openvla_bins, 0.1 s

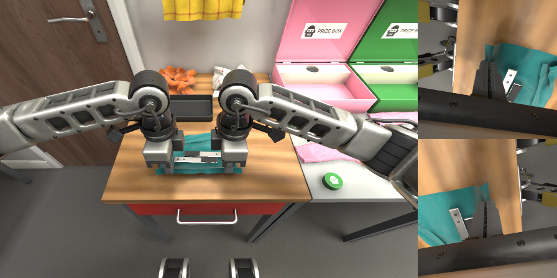R 49 69 459, -1 71 70, 0 70 -71, 2. L -99 71 459, 0 71 71, 0 -71 71, 2. Base. Head 0 52. Camera 1248, 0 -62 -79

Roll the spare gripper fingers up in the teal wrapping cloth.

128 125 128 124 128 128 0 128 125 128 124 128 128 0 128 128 128 128 128
